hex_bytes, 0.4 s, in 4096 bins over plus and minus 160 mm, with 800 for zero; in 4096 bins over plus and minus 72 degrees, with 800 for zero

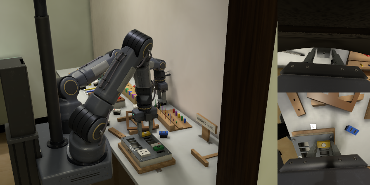R 13 746 1406, 1 100 0, 91 -1 40, 43. L 124 782 1897, 9 99 4, 35 0 -94, 56. Base. Camera 1576, -1 36 93, 100 2 0

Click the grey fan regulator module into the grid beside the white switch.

801802868800800800B318007FE805800800800B30800800800
